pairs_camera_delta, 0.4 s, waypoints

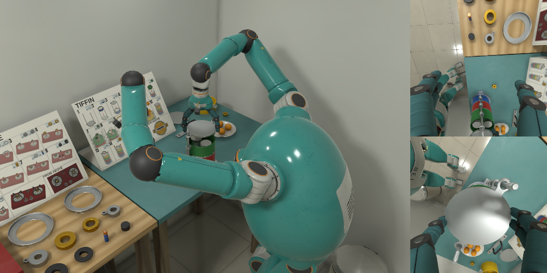R -16 -36 1582, 0 81 58, -99 -7 10, 109, tips 0 -65 147, 12 62 147, -12 62 147. L -220 29 1362, -1 82 57, -65 -44 62, 126, tips 0 75 146, 12 -74 147, -12 -74 147. Base. Camera 1945, 0 -82 -57

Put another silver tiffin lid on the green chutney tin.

R: position x=-1 y=+35 z=+24 rotation rx=-0.2 ry=+0.4 rz=+0.4 grip=-14 thumb thumb_x=+0 thumb_y=+14 thumb_z=+2 index index_x=+0 index_y=-12 index_z=+1 middle middle_x=+0 middle_y=-12 middle_z=+1 | L: position x=+0 y=+0 z=+1 rotation rx=-0.6 ry=+0.6 rz=+0.1 thumb thumb_x=+0 thumb_y=-1 thumb_z=+0 index index_x=+0 index_y=+1 index_z=+0 middle middle_x=+0 middle_y=+0 middle_z=+0 | base forward=+0 left=+0 turn_left=+0.0
